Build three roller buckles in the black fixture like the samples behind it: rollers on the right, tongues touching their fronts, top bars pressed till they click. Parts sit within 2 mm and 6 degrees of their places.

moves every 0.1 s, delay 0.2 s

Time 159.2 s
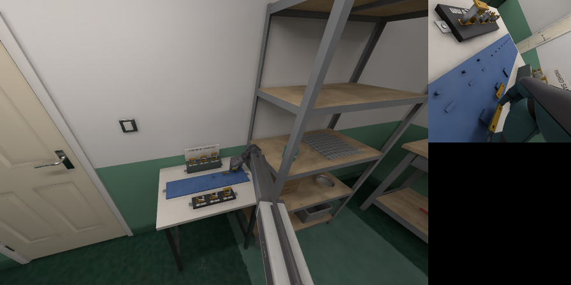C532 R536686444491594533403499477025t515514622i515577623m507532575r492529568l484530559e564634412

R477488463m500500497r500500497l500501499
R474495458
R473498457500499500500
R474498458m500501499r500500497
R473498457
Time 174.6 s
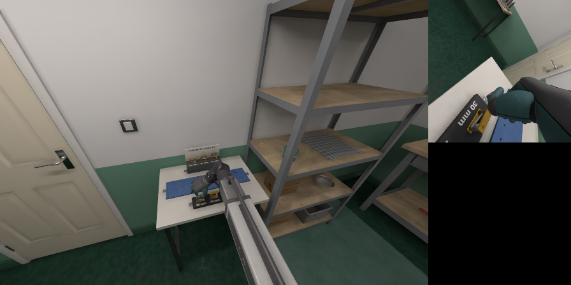C532 R479675380492596525404499471000t532557585i517554621m506541594r490538592l473541588e515626354

Rt496497497r501497492l502498494
R501501502497501500500t499499499i500498499l501499497
R502505505492501498500t499499498
R503508506489501496500t498499498
R503509506489501496500
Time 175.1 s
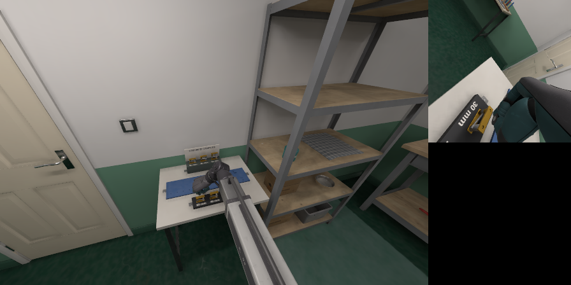C532 R479676380493598520404499472000t523545582i518550619m506537587r491531578l480532572e515626357

R502506505491501497500t499500499
R502503503
hold
hold
hold
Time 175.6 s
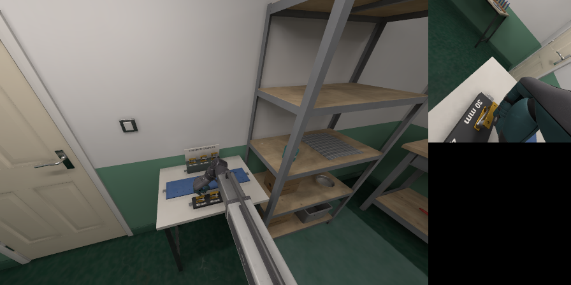C532 R480679381498600508404500473000t522545580i518550619m506537587r491531578l481532571e513628364

R501503501
R501507501
R501507500
R501506500
R501507501i499504502
R501508501i499504502
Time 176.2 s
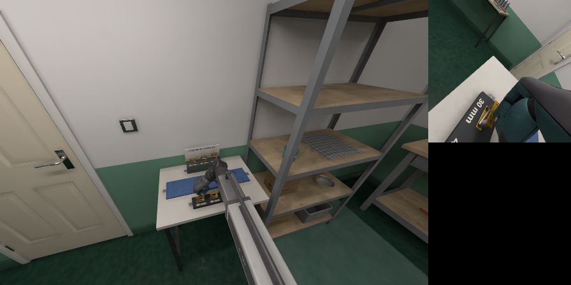C532 R480681381498600508404500473000t522545580i518549619m506537587r491531578l481532571e513630364

R502509501i499503501
R502510501i500502501
hold
hold
Rt499500500
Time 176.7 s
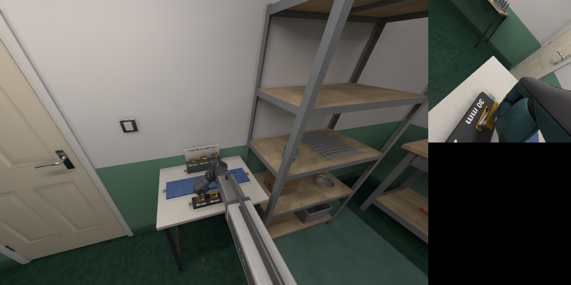C532 R479682382497600508404500474000t522545580i518547618m506537587r491531578l481532571e513630365

Ri499504501
R503508501
R504501501i499505501
R509493503i499505501
R521488506i499504501
R534486509i500499500
R541488512
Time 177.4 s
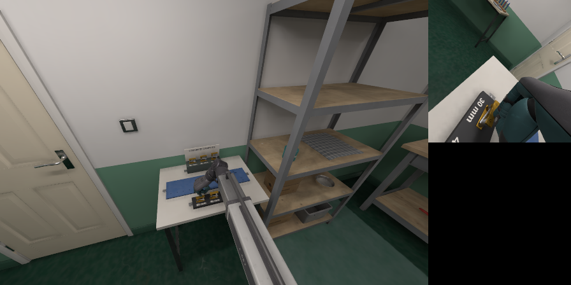C532 R482680382498600508404500473000t521544580i517552620m506537587r491531578l481532571e516628365

R540492512
R529499509i500499500
R518505505
R508508502
R503508501
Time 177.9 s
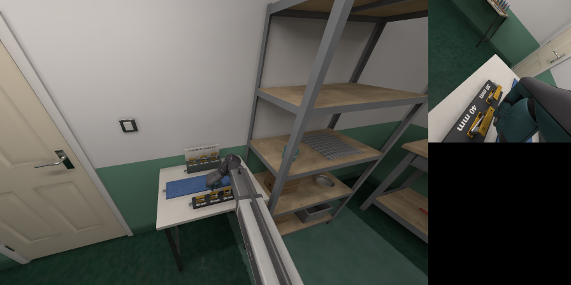C532 R499676387497600508404500473000t521544580i518550619m506537587r491531578l481532571e530626369

R501507501
R500506501
R501507501
R501508501
R502510501
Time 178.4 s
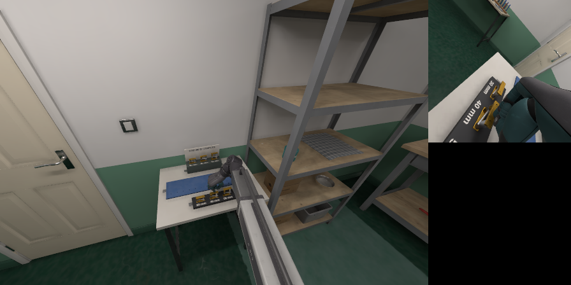C532 R500679387497600508404500473000t521544580i518549619m506537587r491531578l481532571e530628370

hold
R502510501
Ri499503501
hold
Ri499504501
R503508502i499505502
R505501502
R509493503i499505502
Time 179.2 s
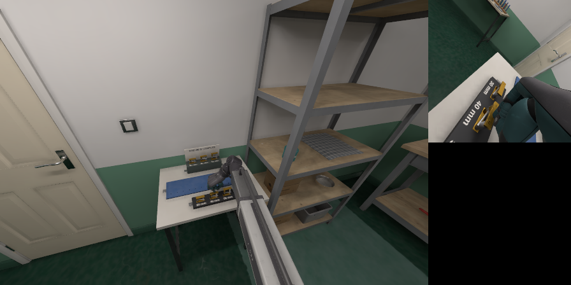C532 R500679388497600508404499473000t521544580i518548619m506537587r491531578l481532571e530628370

R521488506
R534486509i500499500
R540489511i500497499
R539492511
R530498508
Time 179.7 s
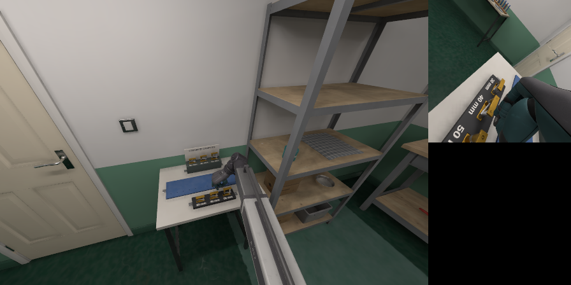C532 R510674390497600508404500473000t521544580i517552620m506537587r491531578l481532571e540623372

R517505505
R507509502
R503508501
R501507501
R501506501
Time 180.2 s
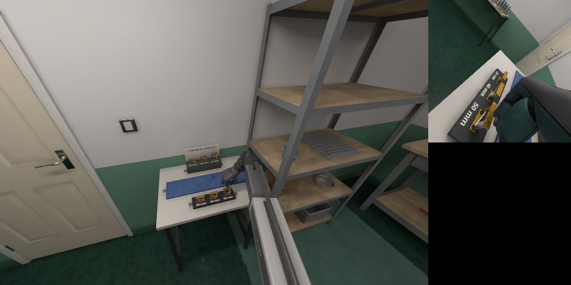C532 R521675393497600508404500473000t521544580i518550619m506537587r491531578l481532571e547625375

R501507501i500499500
R501509501
R501510501i500501500
R502510501
Ri500503501
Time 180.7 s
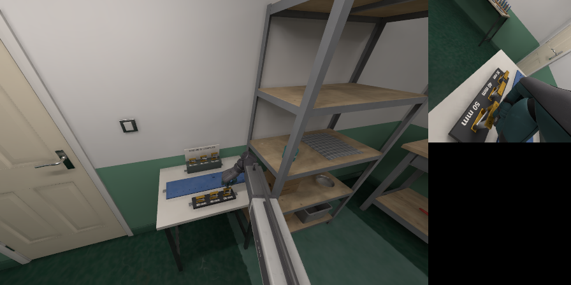C532 R520677393497600509404499473000t521544580i518548619m506537587r491531578l481532571e547626375

hold
Ri499504501
hold
R503508502i499504501
R503498502i499505501
R505485502501500500500
R512469504506500501500i500501500
R519460506510500502500i500498499
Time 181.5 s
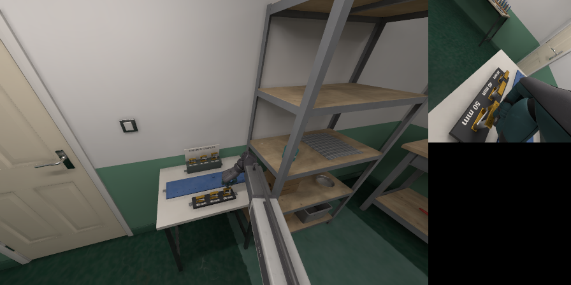C532 R521676394497600508404500473000t521544580i517551620m506537587r491531578l481532571e548624376

R520465507510500503500
R516475506508500503500
R509487504
hold
hold
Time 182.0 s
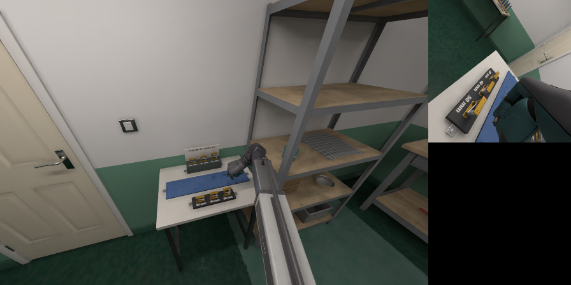C532 R529659396493597523404500473000t521544580i518550619m506537587r491531578l481532571e556612371

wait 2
Ri500498500
Rt499500506i500506502m500501503r500500501
Rt497491525i499524504m499510518r499504514l499501505
Rt495467539i500539503m497537533r497521534l497512522
Rt495449533i501542498m500556531r496555540l492539533
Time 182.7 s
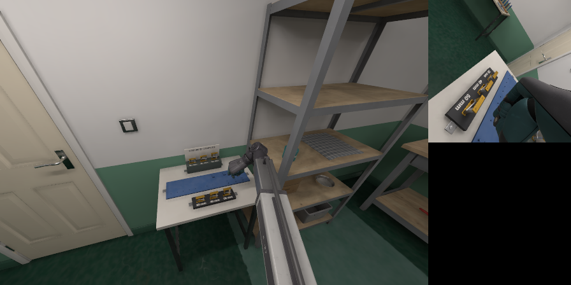C532 R529659397494597523404500473000t521545584i518554620m506537589r491531579l481532572e556611371

Rt497456516i503527497m500548517r497568524l494560522
Ri502516496m499527503r499549506l496551505
Rt499491499i502507498m499516499r500522497
Rr500507498l499513494
Ri501501500
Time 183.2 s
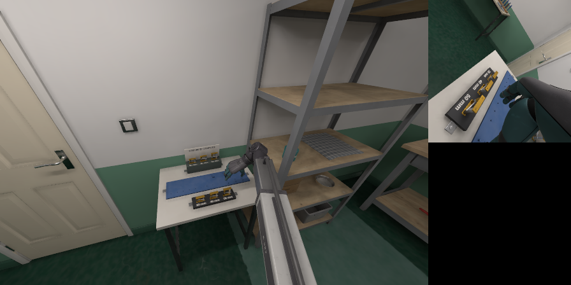C532 R529659397494597523404500473092t516492623i520602620m505597624r487601621l473592603e556611371

Rl499504498
hold
hold
hold
hold
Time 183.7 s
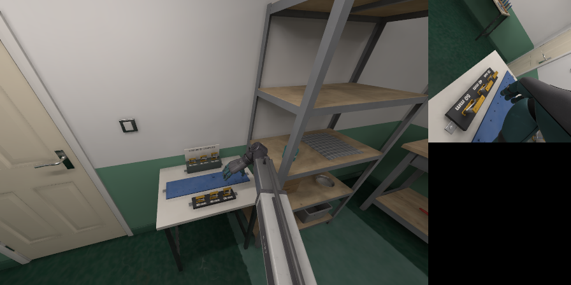C532 R529659397494597523404500473093t515490622i521604619m504605623r487606619l472602598e556611371

hold
hold
hold
hold
hold
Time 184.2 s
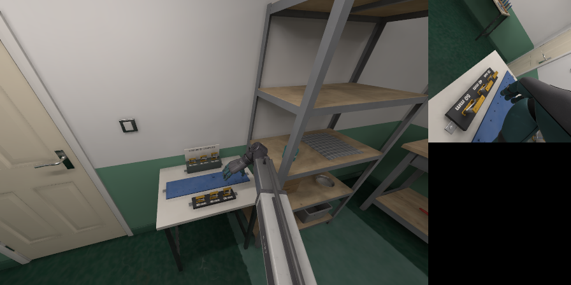C532 R529659397494597523404500473093t515490622i521604619m504605623r487606619l472602598e556611371

done
